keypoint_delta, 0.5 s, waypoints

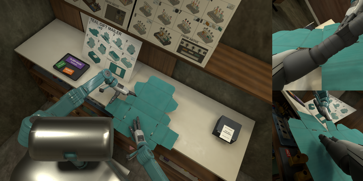R 59 1185 411, -6 95 29, -8 -30 95, 33, tips 56 104 75, 27 143 95, 4 160 93. L -18 1162 645, 16 95 -27, -96 21 20, 96, tips 122 0 32, 27 -145 95, 5 -154 102. Base. Camera 1945, 4 85 53, 100 -5 0

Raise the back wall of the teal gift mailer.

R501512505500498493502513468t500500500i499493509m500485516 L503460465476494523473516497t500500500i506497496m499499500 B500500500
